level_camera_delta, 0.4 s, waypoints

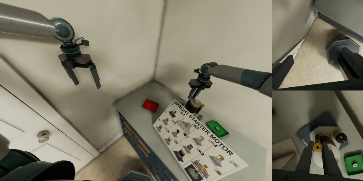R 448 537 501, 0 100 0, 100 0 -6, 23. L -274 320 399, 0 100 0, 98 0 -21, 128. Base. Camera 1610, 0 68 73, 100 0 0

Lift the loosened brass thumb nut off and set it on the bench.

R502469493500505500477 L500500500500500500500 B500500500
